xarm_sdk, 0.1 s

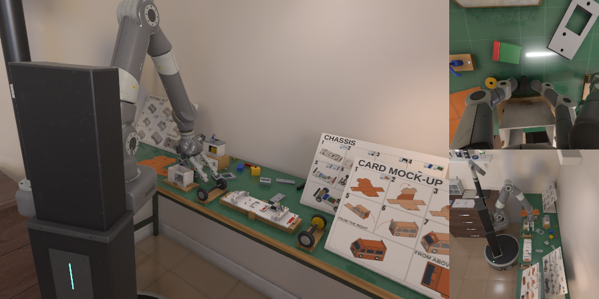R 455 -129 29, 13 -11 -99, -52 -86 3, 26, tips 0 -26 176, 30 124 157, 0 24 178, -30 125 157. Base. Camera -641 -450 539, 93 15 -33, 19 -98 7
arm.set_servo_cartesian([454.7, -129.2, 29.3, 178.2, -9.6, -30.7])
arm.set_gripper_position(146)
arm.move_thumb(0.0, -25.8, 175.9)
arm.move_index(30.3, 124.3, 156.9)
arm.move_middle(0.0, 23.6, 177.8)
arm.move_ring(-30.3, 124.9, 156.6)
base.move(0.0, 0.0, 0.0)

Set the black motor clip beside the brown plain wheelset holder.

arm.set_servo_cartesian([454.7, -129.3, 29.4, 178.2, -9.7, -30.8])
arm.set_gripper_position(140)
arm.move_thumb(0.0, -24.0, 175.9)
arm.move_index(30.3, 124.3, 157.4)
arm.move_middle(0.0, 21.8, 177.9)
arm.move_ring(-30.3, 125.6, 156.2)
